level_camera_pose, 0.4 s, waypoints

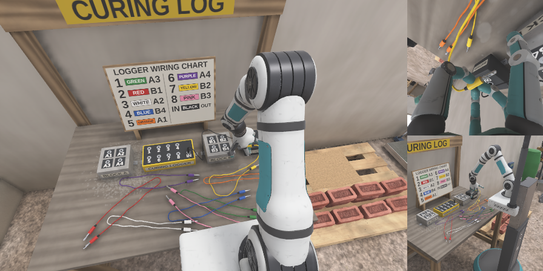R 224 760 568, 45 89 12, 2 -14 99, 11, tips 0 -14 132, 90 -30 145, 7 11 131, -8 12 132, -100 -32 140. Base. Camera 896, 0 76 64, 100 0 0
R556690392545589512502486599011t500500500i500500500m500500500r500500500l500500500 B500500500

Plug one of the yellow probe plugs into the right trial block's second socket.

R554698399551585514475499597000t500506496m499496497r503495496
